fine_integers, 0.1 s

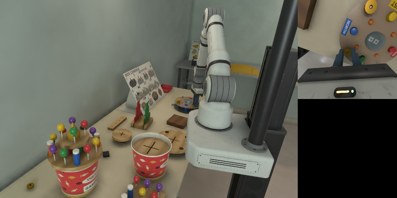R 123 -473 69, 0 0 -100, 30 -95 0, 22. Base. Camera 196 877 642, 17 -91 -39, -98 -20 4
12304,-47314,6947,31021,4802,-73,2222,0,0,0

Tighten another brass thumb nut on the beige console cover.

12305,-47323,6933,31255,-3046,-79,22,-1,-1,-6
